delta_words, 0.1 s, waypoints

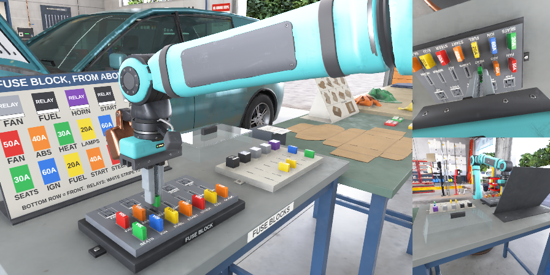R -98 286 571, 0 100 0, -68 0 -73, 8. Camera 354, 0 28 96, 100 -1 0

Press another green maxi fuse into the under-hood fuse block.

R down 13 ccw 1 close 8
